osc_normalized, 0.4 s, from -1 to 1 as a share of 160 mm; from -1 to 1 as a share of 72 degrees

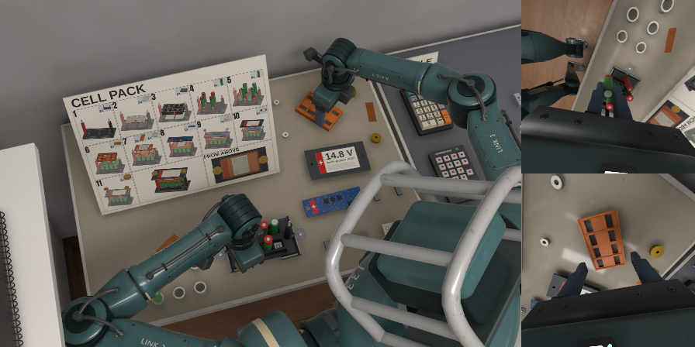R 591 -220 840, 0 0 -100, 46 -89 0, 78. L 327 151 930, 0 1 -100, 100 2 0, 17. Base. Camera -48 318 2144, 39 -21 -90, -46 -89 2

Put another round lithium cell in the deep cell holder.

[0.000, 0.000, 0.000, 0.000, 0.000, 0.000, -0.42, 0.101, -0.509, 0.117, 0.001, 0.000, -0.141, 0.81, 0.000, 0.000, 0.000]
